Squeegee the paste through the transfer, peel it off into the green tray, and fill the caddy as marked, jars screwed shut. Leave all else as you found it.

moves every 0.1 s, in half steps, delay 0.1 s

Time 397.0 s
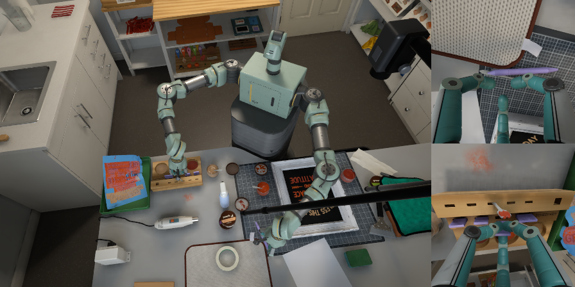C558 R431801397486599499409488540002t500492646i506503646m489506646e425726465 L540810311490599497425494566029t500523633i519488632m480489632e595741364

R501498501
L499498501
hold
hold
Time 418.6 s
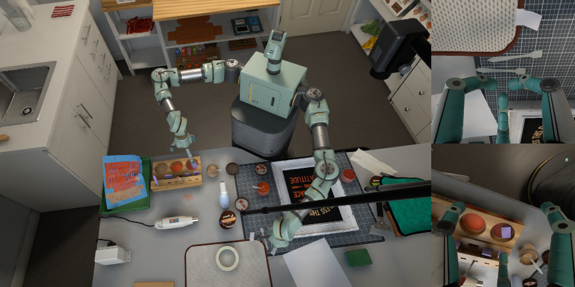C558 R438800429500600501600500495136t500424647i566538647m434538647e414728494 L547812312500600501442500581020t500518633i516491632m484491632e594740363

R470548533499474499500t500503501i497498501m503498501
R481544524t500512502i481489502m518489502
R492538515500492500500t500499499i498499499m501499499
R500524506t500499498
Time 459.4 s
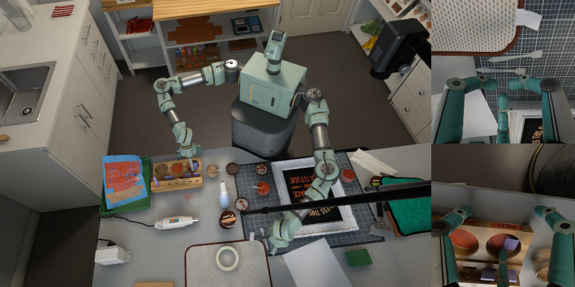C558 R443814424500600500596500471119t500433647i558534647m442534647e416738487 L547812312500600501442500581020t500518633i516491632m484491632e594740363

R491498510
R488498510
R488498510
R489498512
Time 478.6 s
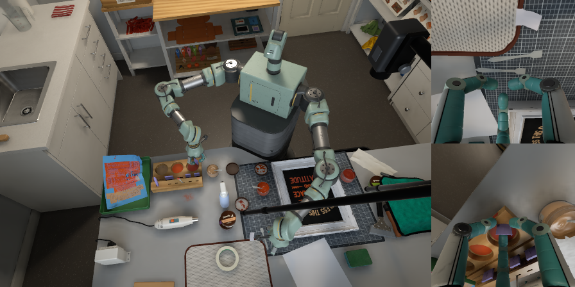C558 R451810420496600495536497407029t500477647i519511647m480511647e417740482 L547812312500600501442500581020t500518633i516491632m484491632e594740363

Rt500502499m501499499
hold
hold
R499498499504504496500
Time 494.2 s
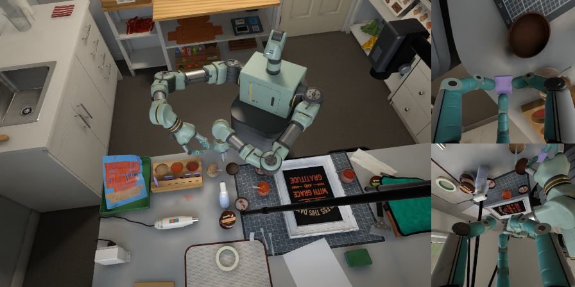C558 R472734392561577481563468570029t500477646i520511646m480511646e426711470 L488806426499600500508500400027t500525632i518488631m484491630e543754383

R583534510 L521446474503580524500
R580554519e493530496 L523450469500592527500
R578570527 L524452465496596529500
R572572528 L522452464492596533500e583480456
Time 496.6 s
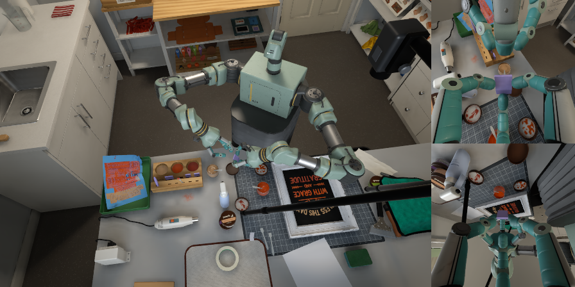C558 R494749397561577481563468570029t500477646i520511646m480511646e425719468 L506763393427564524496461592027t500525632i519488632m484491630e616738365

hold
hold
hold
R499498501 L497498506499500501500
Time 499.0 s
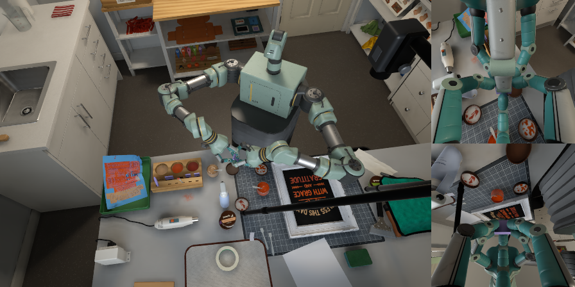C558 R502759394559579484563467570016t500484646i514508647m486508646e428723462 L505763393427564524496462592027t500525632i519488632m484491630e616739365

Rt500504500i496497500m504498500
Ri496497500m504498500
Rt500504501i495497500m500499500
Rt500499500i494497499
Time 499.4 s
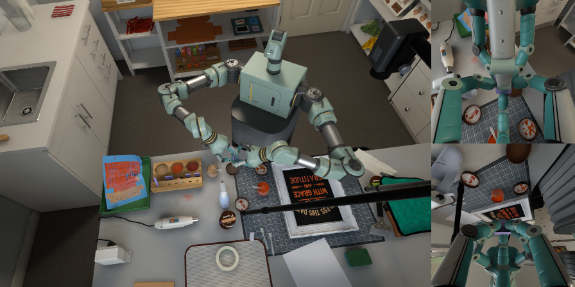C558 R502759394559579484563467570009t500487646i511505647m489507647e428723462 L505763393427564524496462592027t500524632i519488632m484491630e616739365

Ri494497499m499500500
Rt500505498i494497497m506497497
Rt500512495i487493491m514492492
Rt500517492i480490485m520489487
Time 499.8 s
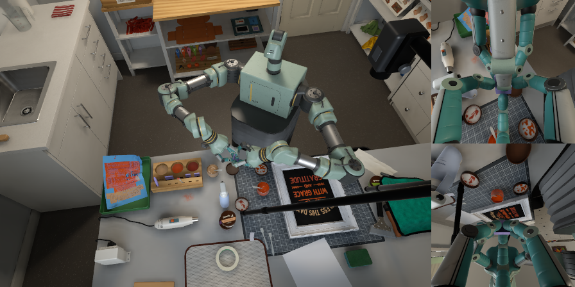C558 R502759394559579484563467570006t500489646i508503647m489506647e428723462 L505763393427564524496462592027t500524632i519488632m484491630e616739365

Rt500511495i486493491m515491491
hold
Rt500509495
hold
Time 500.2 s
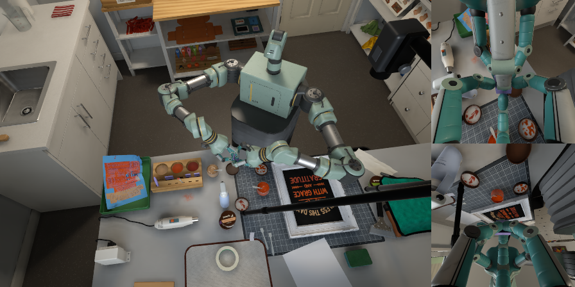C558 R502760394559579484563467570002t500492646i506502646m490506646e428723462 L505763393427564524496462592027t500524632i519488632m484491630e616739365

hold
Lt500498499i498503498
Lt500499500i499500500
Lt500502500i501499500m499499500
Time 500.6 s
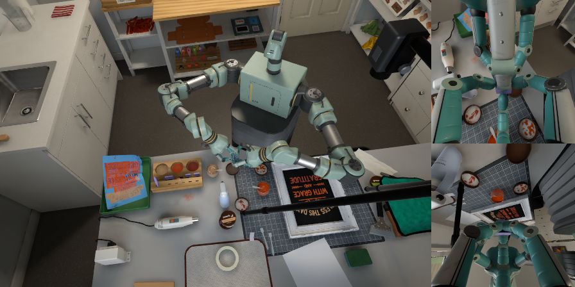C558 R502760394559579484563467570002t500492646i506502646m490506646e428723462 L505763393427564524496462592027t500524632i519488632m484491630e616739365

Lt500503500i503498500m497498500
Lt500505500i504498500m496498500
Lt500507500i507496501m491495501
Lt500506501i507497502m490495503
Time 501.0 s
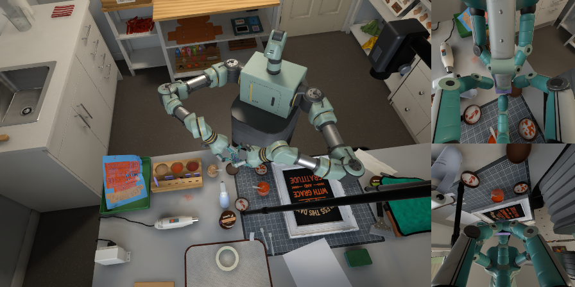C558 R502759394559579484563467570002t500492646i506502646m490506646e428723462 L505763393427564524496462592035t500529632i522486632m481489630e616739365

Lm492495503
Lt500501501m495497503
Lt500500501
Li501500500
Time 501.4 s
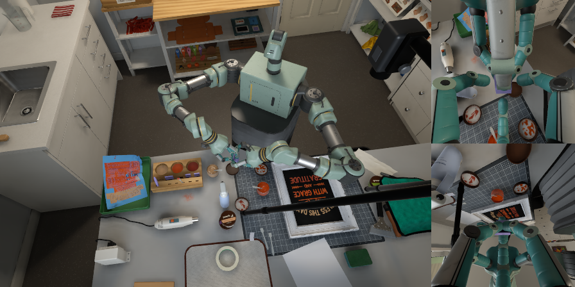C558 R502759394559579484563467570002t500492646i506502646m490506646e428723462 L505763393427564524496462592049t500533634i528483634m472484633e616739365

hold
L511488499
L527474494
R490490505 L547468484500498497500t500491499i493504499m507504499
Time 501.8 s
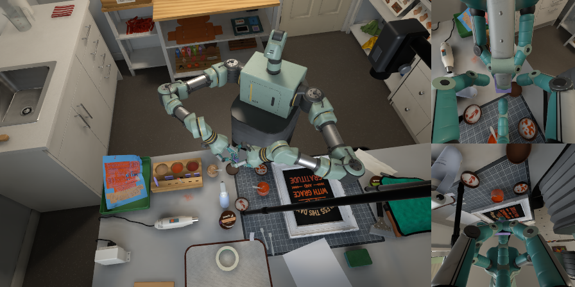C558 R502759394559579484563467570002t500492646i506502646m490506646e428723462 L506763393427564524496462592050t500533634i529483634m472484634e616738365

R471476508497496503500 L560476473500498492500t500488499i490506499m510506499
R441478508487480515500 L570498458501496482500
R415498507473452532500 L577522443500492473500t500493499
R395524502464428546500 L582540434500490467500t500499499m502501499
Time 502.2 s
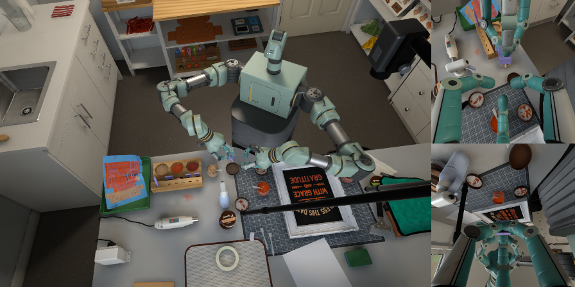C558 R496757395556581484560473576002t500492646i506502646m490506646e427721464 L517760387431569522492462592028t500522633i520489633m481489633e625735368

R387538500461414551500 L584548428500488465500t500498498i497502498m503502498
R384544500464408554500t500511494i484493490m517490490 L583550427500488465500t500499500i497502500m503501500
R384544503470404554500t500512493i482492488m518489488 L581550425498488466500t500500499i498501499m502501499
R384544503477402552500t500514492i481491486m520488486 L576554426497488465500t500498499i495502498m504502498
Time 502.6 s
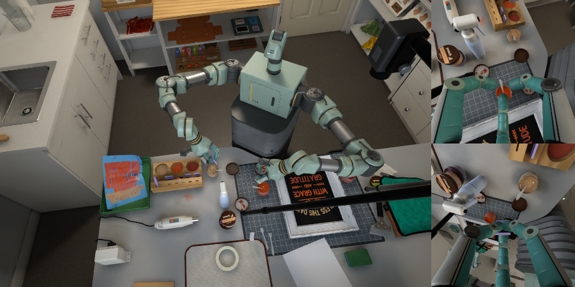C558 R475764395536593488515506599002t500492646i506502646m490506646e426716467 L533769373445582518478465591022t500519632i517491632m483490632e633733371

R384544503484402550500 L570556423496486466500t500500501i499500500m501501500
R384544500489400547500 L563558419496486466500t500498500i497502499m503502499
R384544500495398547500i481492487m520488487 L558562415494486468500t500501501i501500501m498499501
R388546498502396545500 L554564414494486468500t500500501i502499501m499499501
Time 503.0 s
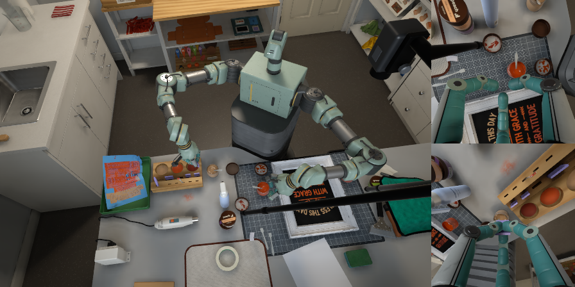C558 R453773395512599494453511588002t500492645i506502645m490506646e427712467 L546780359462592513464473589018t500518632i514492631m486492631e636733372

R397552501508396545500 L550566413493486469500i502499501
R412562501510414536500 L543566412493486469500
R438574503508446524500 L538564413493486469500
R463586502503476511500 L534564409492486471500
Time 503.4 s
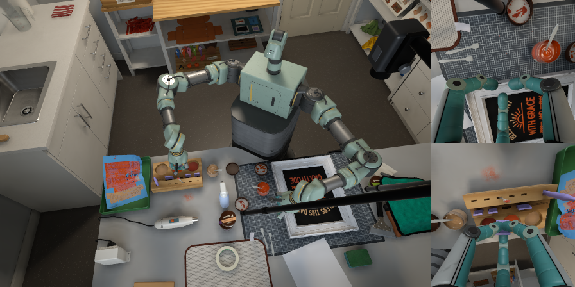C558 R434783394489599499412491546002t500492645i506502646m490506646e429711465 L555793342479598507452484586020t500519633i516491632m485491632e632733370

R485598502t500509495i486495491m514491491 L530564405492490476500
R494582503499498501500i486495492 L517562402494492483500
R499550504 L494556403495496490500
L461544415495496490500
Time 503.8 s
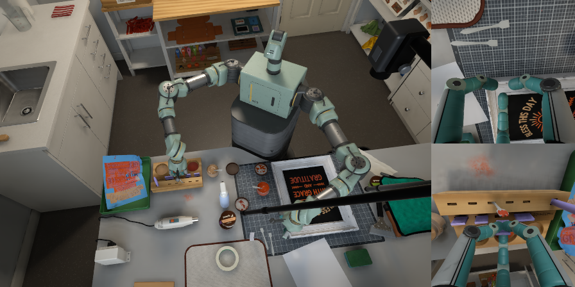C558 R431799394486599499409488540002t500492645i506502646m490506646e428720463 L560805324493600503445493583020t500519633i516491632m485491632e621735367

L428534434494496489500
L422520458494494489500
L442508480
L473500494497498497500
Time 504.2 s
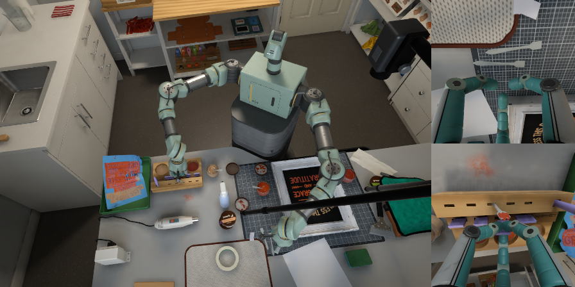C558 R431801394486599499409488540002t500492645i506502646m490506646e428722463 L549812312499600501442499582020t500519633i516491632m485491632e599739363

hold
hold
hold
R501498501
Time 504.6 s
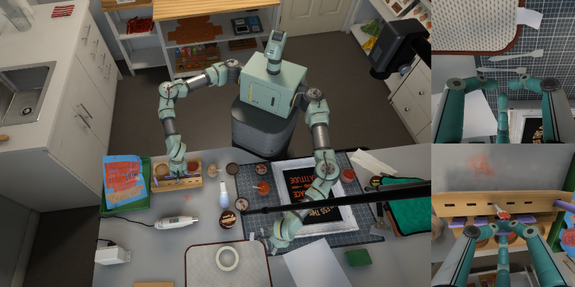C558 R431800395486599498409488540002t500492645i506502646m490506646e428722463 L548812312500600500442500582020t500519633i516491632m485491632e595740363

hold
hold
hold
hold
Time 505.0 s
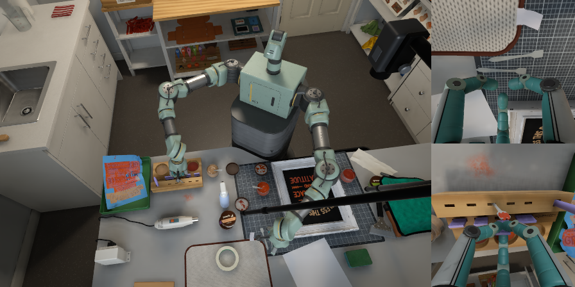C558 R431801394486599499409488540002t500492645i506502646m490506646e428722463 L547812312500600500442500582020t500519633i516491632m485491632e595740363

hold
R499506501500504500500t500508496i487496492m513491492 L487512499500502500500
R499514501500508500500t500506497i489498494m511492494 L477526495500504500500
R499518501t500505498i491498495m509493495 L471538493500506500500
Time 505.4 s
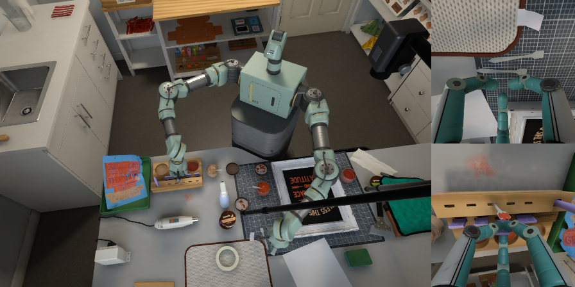C558 R431801394486599499410488542002t500492646i506502646m490506646e428722463 L546813311500600500443499582020t500519633i516491632m485491632e594740363

R499514501t500504498i492499496m508494496 L478534494
R503508503t500503498i493499497m508494496 L487526499
R509502502i493500497m507495496 L497516503499502499500t500495499i497502500m503502500
R509502502i495498497m507496496 Lt500494499i496502500m504502500
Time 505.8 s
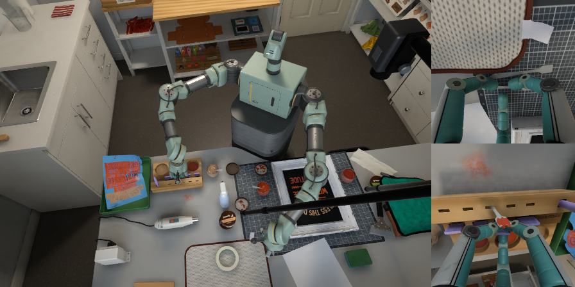C558 R431804394486599499411488544004t500491646i507503646m489506647e428724462 L542819310500600501444499583020t500518633i516491632m485491632e586745364

R504504501 L502500504t500495500m504503500
R497508500501500493500t500503499m507496497 Lt500496500i496502500m504502500
R493510499501500484500i495499498m506496497 Lt500496500i496502500m504502500
R490510499500500479500 Lt500496500m501501500
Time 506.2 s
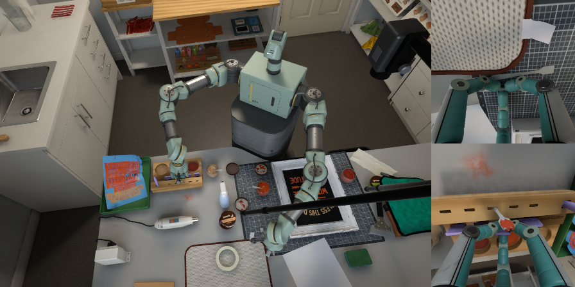C558 R431805394488599499411490543004t500491646i507502646m489507647e428725461 L542820310500600500445500584009t500512632i511493632m489493632e585745365

R489510501500500479500 Lt500501500i496502500m499500500
R494504500502500486500 Lt500502500i495502500
R499500501501500493500 Li495502500
Li495502500
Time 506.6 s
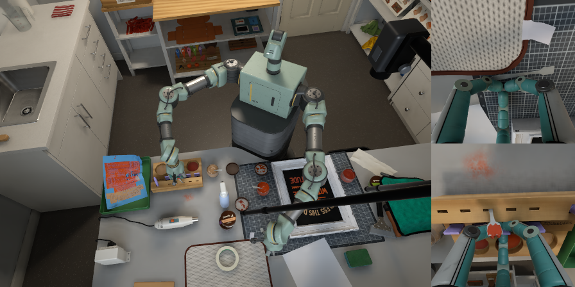C558 R430807394500600501410499544004t500491646i507503646m489507647e427728462 L542820310500600500445500584008t500512633i508496633m487493633e585745365

Lt500499500i498500499m502501499
Lt500496498i497501497m505502497
R501498501 Li496501496m506503496
Rt500501500i498500499m503498499 L504496504t500497498m506503497
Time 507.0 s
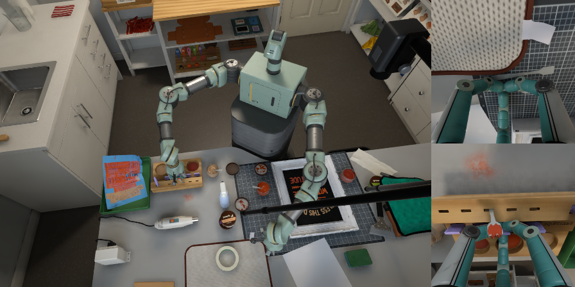C558 R430807394500600500410500544004t500491646i507503646m489507647e427728462 L542820310500600500445500584005t500510632i507497632m487493632e585745365

Rt500499500i500499500m501500500 L506490505i495501497
Rt500498500i501501500m499501500 L510482507
Rt500497500i503502500m498501500 L517476508
R501484501t500496500i504502500m497502499 L530470511
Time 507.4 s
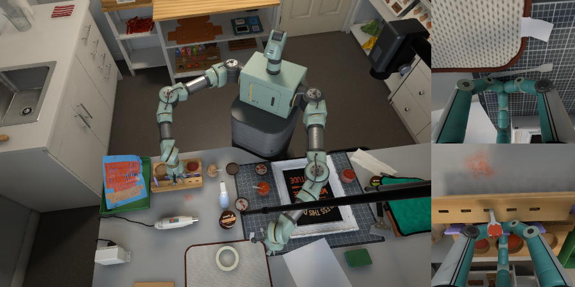C558 R430807394500600500410500544006t500489646i507503646m487508648e427728462 L543818310500600500445500584005t500510631i507498632m488493633e586745364

R501458501i504502500 L547466516
R501430501t500497500 L555462526500496503500
R503416503i504502500m501499500 L554458538503492506500
R507412504499502499500t500497500i505503500m499500500 L542454557505478513500
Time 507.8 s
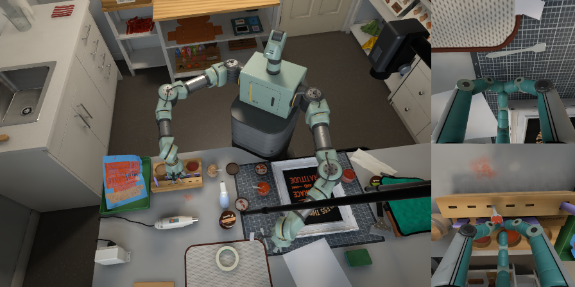C558 R430799394500600500410500543013t500486646i511505646m485509647e427725463 L551813313500600500444500583005t500510631i507498632m488493633e598740363

R520412505498504493500i504503501 L526448578511460521500
R541416505497508486500m499500500 L513444596517444529500
R571420508495512476500 L505442605523436531500
R591424510493518469500 L498440609526434531500
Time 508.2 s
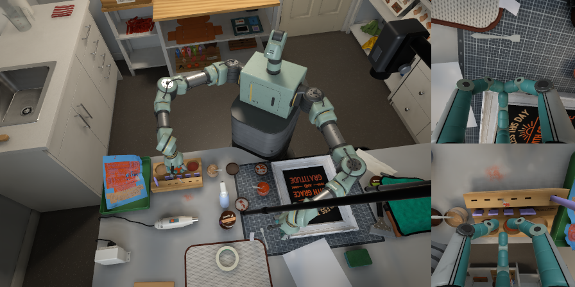C558 R435784394505600498411505546019t500483646i515508647m484509647e427716465 L555804327486599504426486566005t500510631i507498632m488493633e618737366

R601424511493520466500i500501500 L492442609528436531500
R601426511493520466500 L484440610533438530500
R601426511494518465500 L473442607538440529500
R602426509495518463500 L461442602537446528500
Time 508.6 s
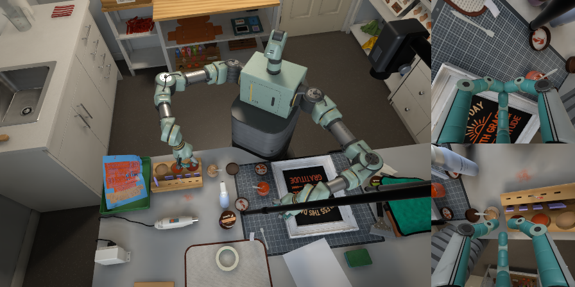C558 R453771395524597492421524556019t500483646i515509647m484509647e426713469 L553793346464593511412463528005t500510631i507498632m488493633e636739372

R602426509495518463500 L453446593531458523500
R604426511497518462500 L445450585525472520500e501502501
R603426512497516462500e499502501 L439452579519482517500
R601428511498516463500 L431452575518486516500
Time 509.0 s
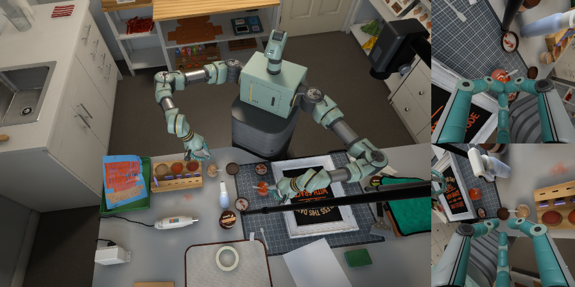C558 R473757396544589486435542563019t500483646i515509647m484509647e425713471 L544784363448584516415448498005t500510631i507498632m488493633e642741375

R601428511498516463500 L426452573515488516500
R584440509499512469500 L418450572515488516500
R550464508 L414452571515490516500
R517486505500502492500 L410452569516490515500
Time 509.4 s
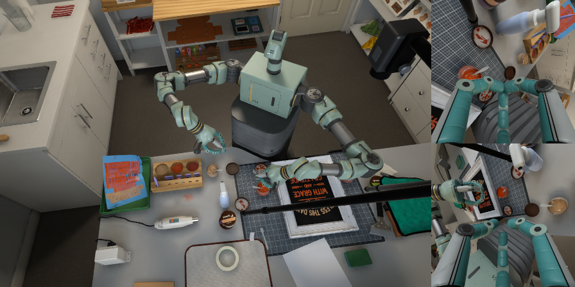C558 R490746398560578480451555568019t500483646i515509647m484509647e424714471 L530775376439577519421440486005t500510631i507498632m488493633e636741372

L408452568516490515500
L408452568516488515500
L411454568516490515500
L429462554513492512500
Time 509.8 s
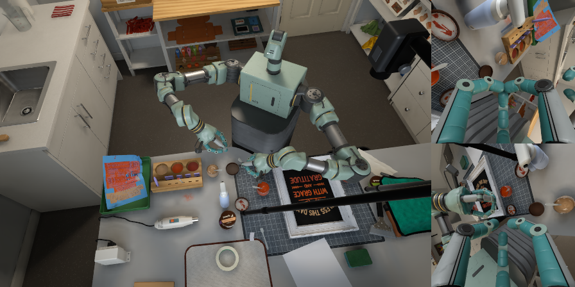C558 R491745398561577480452556568019t500483646i515509647m484509647e424714471 L513767388431569522428436475005t500510631i507498632m488493633e624742368

L458476535509496508500
L482488516
L497494506500498503500
hold
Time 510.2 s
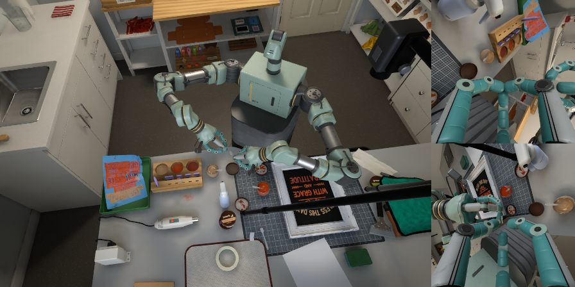C558 R491745398561577480452556568019t500483646i515509647m484509647e424714471 L505763393428565524431434470005t500510631i507498632m488493633e615743365

L501498501
hold
hold
R515504508
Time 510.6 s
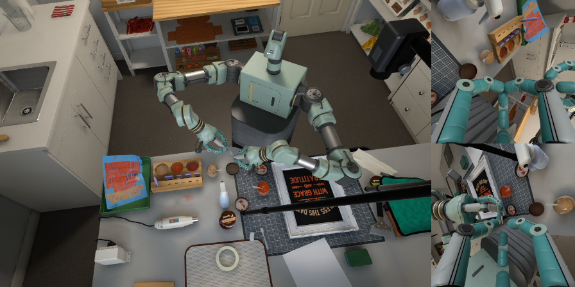C558 R491745398561577480452556568019t500483646i515509647m484509647e424714471 L505763393427564523432433470005t500510631i507498632m488493633e615743365

R528514514
R537526512
R536532503
R531532496
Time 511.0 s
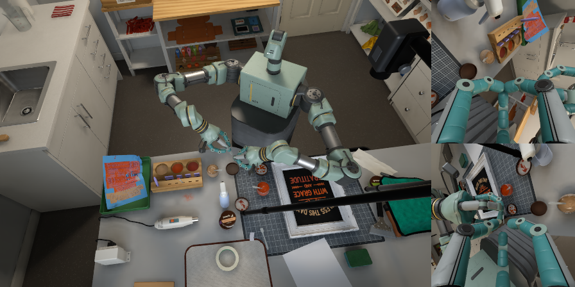C558 R495748399561577480452556568019t500483646i515509647m484509647e424716471 L505763393427564523432434470005t500510631i507498632m488493633e615743365

R524528495
R514516497
R507506501
R503498503
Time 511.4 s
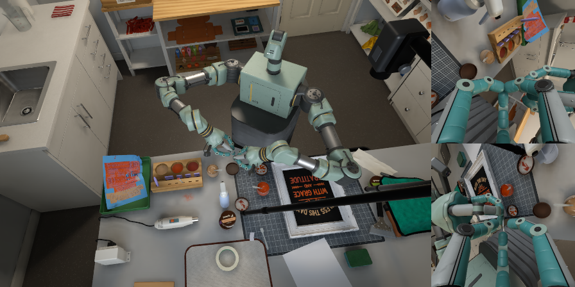C558 R499753398561577480452556568019t500483646i515509647m484509647e425718468 L505763393427564523432434470005t500510631i507498632m488493633e615743365

Rt500503501i496498500m504498500
Rt500504501i495497500m505498500
Rt500505500m505498500
Rt500506500i495497500m505497500
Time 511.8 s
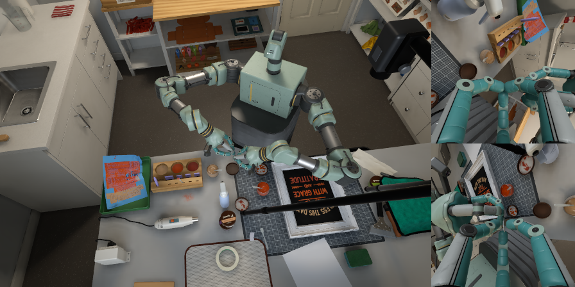C558 R499753398561577480452556568012t500486647i512507647m488507647e425718468 L505763393427564523432434470005t500510631i507498632m488493633e615743365

Rt500506500i495497500m505497500
Rt500505500i495497500m505497500
Rt500505500m505497500
Rt500503498i496497497m504498497
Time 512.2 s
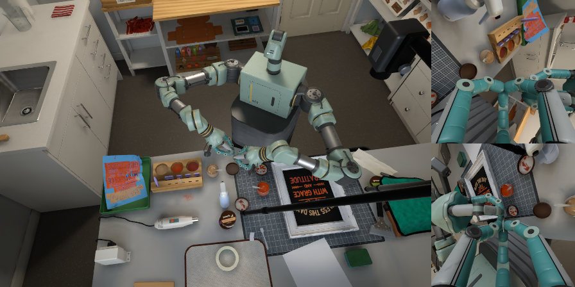C558 R499753398561577480452556568002t500492647i508505648m492505648e425718468 L506763393427564523432434470005t500510631i507498632m488493633e615743365

Rt500506496i492495494m508495494
Rt500509494i488493491m512493491
Rm511493493
Ri489493493
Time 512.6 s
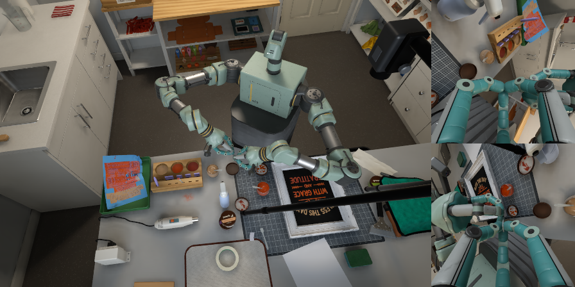C558 R499753398561577480452556568000t500493646i507504646m493504646e425718468 L505763393427564523432433470005t500510631i507498632m488494633e615743365

hold
hold
Lt500499500i498500499m503501499
Lt500500501i499500500m501500500
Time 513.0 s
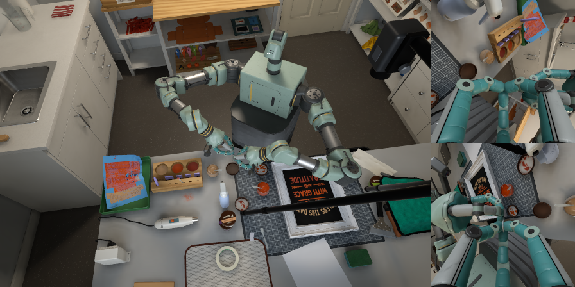C558 R499753398561577480452556568000t500493646i507504646m493504646e425718468 L505763393427564523432434470005t500510631i507498632m488494633e615743365

Lt500502500i501499500m499499500
Lt500503500i503498500m497498500
Lt500504500i504498500m496498500
Lt500509500i510494500m492496500
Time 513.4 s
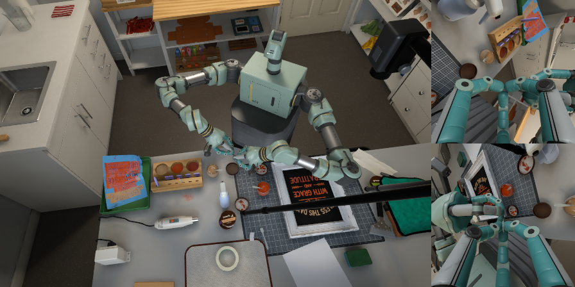C558 R499753398561577480452556568000t500493646i507504646m493504646e425718468 L505763393427564523432434470009t500512632i509497632m486492633e615743365

Lt500509500i510493500
Lm496497500
Lt500503501i504496501m499499500
hold
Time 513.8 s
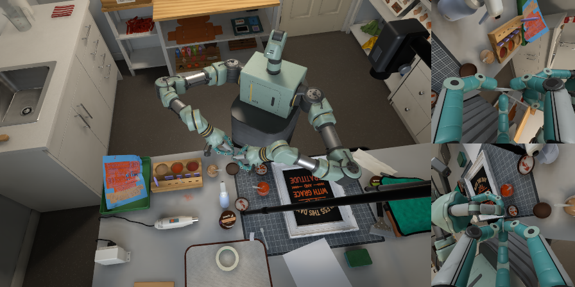C558 R499753398561577480452556568000t500493646i507504646m493504646e425718468 L505763393427564523432434470027t500521632i519490632m480489633e615743365

hold
Lt500501500
L511488499e510490501
L531472493e527480506
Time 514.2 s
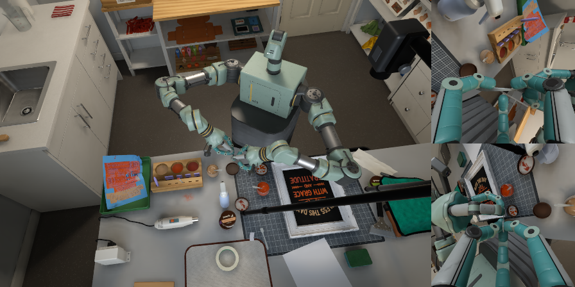C558 R499753398561577480452556568000t500493646i507504646m493504646e425718468 L506763393427564523432434470029t500523633i520489633m480489633e615743365

R489488503501502501500 L553468478497504497500t500508500i507496500m494496500
R466472507503504503500 L568480464488508492500t500512504i514492508m486492508
R434472502513514506500 L577508448480514487500t500516511i517490513m483490513
R402488492526528513500 L582530437472520480500t500515513i513492512m487492512
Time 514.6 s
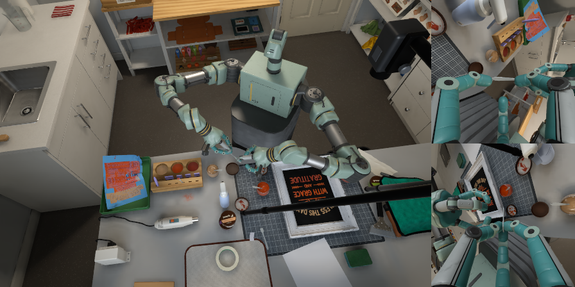C558 R496750398560578480453554569000t500493646i507504646m493504646e425717469 L515759389429567523429434474050t500532635i529484638m471483638e622739367

R382508482536542520500 L586546429469526475500i507496506m493496506
R373518476541548524500 L586552424468528473500
R371520475539552525500 L584554422468530473500
R371522475537552528500 L583556421469530472500
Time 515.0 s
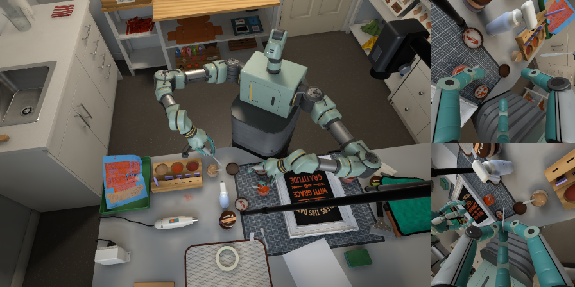C558 R474752395546587485468532589000t500493646i507504646m493504646e425711471 L531768375443580519418443498073t500544647i539478646m461478647e632736370

R371522475534554528500 L577558419472530472500
R371522475530556530500 L570560417473530473500
R370522474527558530500 L562562414476532473500
R369524475523558531500 L557566411476532473500
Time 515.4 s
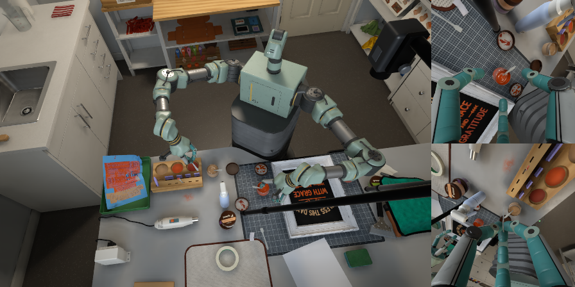C558 R450757390527596492497510599000t500493646i507504646m493504646e430705466 L545780360461591513412459523074t500545647i539478646m461478647e635734372

R374526475520558532500 L551568408477532471500
R379530476517558535500 L545570406480532471500
R401544481514548529500 L537568406482532470500
R427562488508532521500 L527564408483532471500
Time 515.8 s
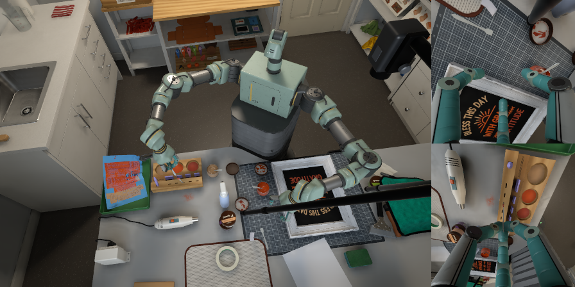C558 R427762385507600498532500595000t500493646i507504646m493504646e436705458 L555793342479598508413478544074t500545647i539478646m461478647e631734370

R459582495503516511500 L506560408485528475500
R480596501 L480554406489522479500
R494584503 L455546407492516485500
R500550503 L436538412494512489500
